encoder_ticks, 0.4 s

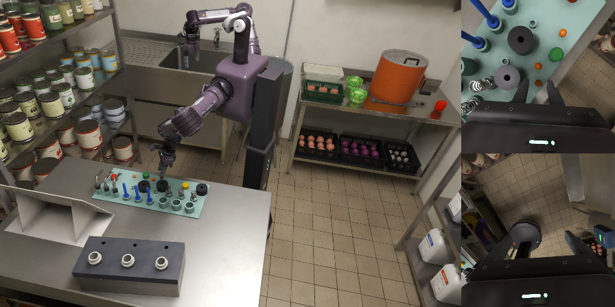R joints -35 144 46 99 -79 40 140, 484 -241 354, 0 0 -100, 0 -100 0, 110. L joints 49 107 -91 138 -44 -39 157, 259 417 60, 23 25 -94, 74 -67 0, 37. Torso joints 751. Base. Camera -505 1290 1109, 32 -71 -63, -89 -45 6
1653,3681,2576,3176,1148,2505,3636,110,2607,3269,1013,3614,1546,1609,3834,37,751,0,0,2048

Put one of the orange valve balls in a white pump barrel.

1652,3681,2576,3175,1148,2506,3636,110,2603,3261,1009,3608,1554,1605,3826,37,751,0,0,2048
